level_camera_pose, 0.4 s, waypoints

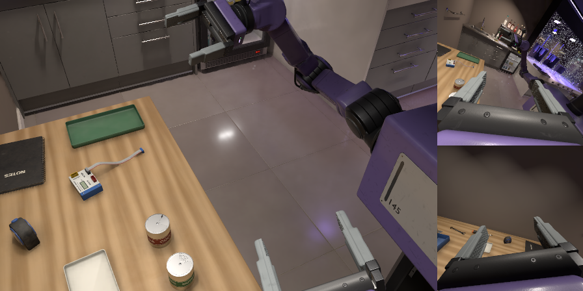R -73 363 705, -85 7 -51, -50 -40 77, 94. L 103 401 261, -15 7 99, 93 -34 16, 94. Camera 829, 0 68 73, 100 0 0
R482591426415507449450460577094 L526600315485507599593466516094

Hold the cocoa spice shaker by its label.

R482593426415508448449461577094 L525601316485508599593467517052
